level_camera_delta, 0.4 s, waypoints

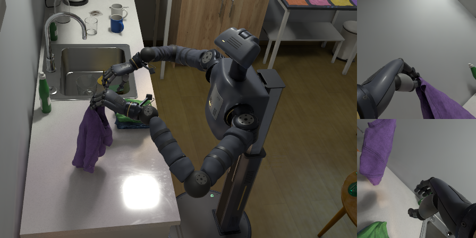R -170 1210 1533, -38 90 -21, -78 -43 -45, 51, tips 15 14 124, 21 80 125, 4 80 125, -13 81 122, -28 83 109. L -203 1052 1233, -79 57 23, 55 82 -15, 0, tips 16 -40 125, 22 -52 126, 3 -49 126, -13 -47 122, -27 -49 110. Base. Camera 1434, 7 66 74, 99 -11 0

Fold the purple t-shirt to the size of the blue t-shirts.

R540472462491496515505t500497500i500502500m500502500r500501500l500502500 L509465490501499505500t502473489i497515494m501508496r500500500l500500500 B500500500
